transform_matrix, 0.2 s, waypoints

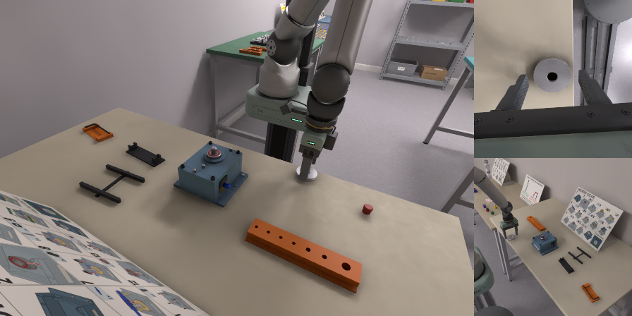R 372 220 27, 0 0 -100, -100 1 0, 72. Base. Camera 918 285 421, -72 -37 -59, -47 88 4
matrix: -0.009 -1.000 -0.001 0.372 -1.000 0.009 -0.003 0.220 0.003 0.001 -1.000 0.027; gripper: 0.072
base: 0.000 0.000 0.000

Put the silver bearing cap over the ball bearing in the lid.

matrix: -0.010 -1.000 0.000 0.373 -1.000 0.010 -0.002 0.219 0.002 -0.001 -1.000 0.016
base: 0.000 0.001 0.000
